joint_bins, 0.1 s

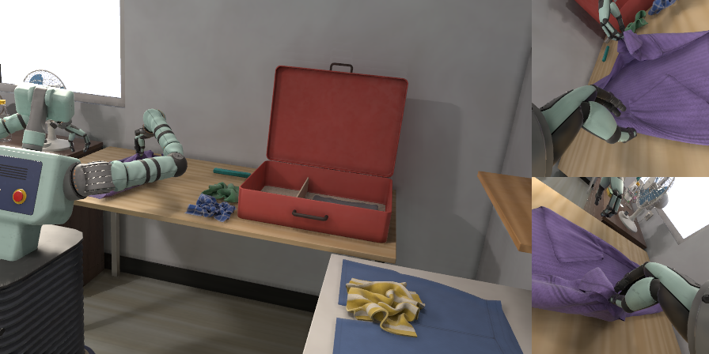R joints 95 56 -41 87 117 -94 23, 643 -123 145, 0 0 -100, 58 82 0, 0, tips 13 35 103, 18 47 105, 3 48 104. L joints 91 65 -42 96 119 -89 22, 616 157 132, 0 0 -100, -59 81 0, 33, tips 13 -17 105, 18 -62 106, 3 -62 105. Torso joints 86. Base. Camera -1209 -1099 748, 93 21 -31, 24 -97 8

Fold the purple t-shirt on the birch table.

127 125 127 128 124 130 129 0 128 128 128 128 128 128 128 128 128 128 128 128 128 128 128 128 104 128 128 128 128 128 128 128 128 128 128 128 128 128
